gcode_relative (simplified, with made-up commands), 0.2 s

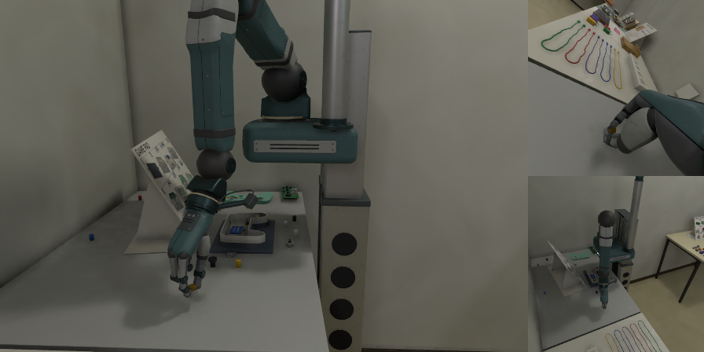R 202 412 825, 0 0 -100, 37 93 0, 5, tips 15 33 124, 15 60 125, 7 44 65. Base. Camera -5 1009 1178, 12 -97 -23, -99 -12 -1

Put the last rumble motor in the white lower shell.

G91 G1 X34.9 Y-17.0 Z12.7 A-0.3 B0.3 C-5.6 S0.0
M100 (middle) 0.0 0.1 -1.5
